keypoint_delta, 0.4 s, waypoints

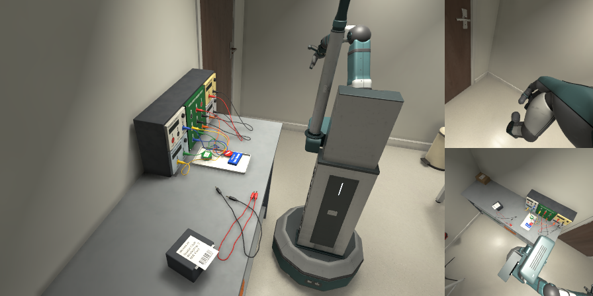R 592 633 1810, -27 96 4, 31 5 95, 11, tips 17 28 106, 17 66 108, 7 43 74. Base. Camera 857, 0 58 81, 100 0 0

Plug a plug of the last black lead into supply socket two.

R499498497500500497502500506t500500500i500499500m500500500 B427500501
